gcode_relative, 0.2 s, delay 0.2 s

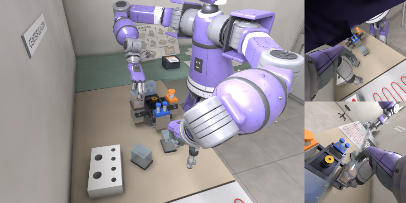R 368 -52 184, 18 1 -98, 23 97 5, 66, tips 15 3 125, 24 84 126, 6 84 125, -11 43 56. L 467 369 252, 0 0 -100, 34 94 1, 61, tips 15 -9 124, 24 -84 125, 6 -84 126, -10 -40 66. Base. Camera 733 610 657, -46 -68 -56, -83 56 0

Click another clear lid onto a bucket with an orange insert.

T1 G91 G1 X3.2 Y1.1 Z-2.9 A-0.7 B2.9 C-0.1 S51.1
T2 G91 G1 X0.0 Y0.0 Z0.0 A0.0 B0.0 C0.0 S61.0
